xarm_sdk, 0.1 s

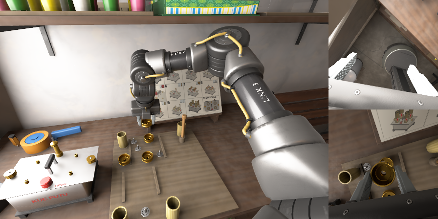R 621 -295 139, 28 -13 -95, -42 -91 0, 49. L 361 396 281, 0 0 -100, 10 -99 0, 110. Base. Head -34 32. Camera 125 -50 541, 70 -48 -53, -56 -83 0
right.set_servo_cartesian([620.7, -294.7, 139.5, 180.0, -18.3, -25.0])
right.set_gripper_position(375)
left.set_servo_cartesian([361.2, 395.8, 281.0, -179.9, 0.2, 6.0])
left.set_gripper_position(850)
base.move(0.0, 0.0, 0.0)
head.move(-34.4, 31.7)

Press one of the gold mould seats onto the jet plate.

right.set_servo_cartesian([625.1, -240.1, 155.7, 180.0, -18.2, -15.6])
right.set_gripper_position(298)
left.set_servo_cartesian([361.1, 395.6, 281.3, -180.0, 0.2, 6.0])
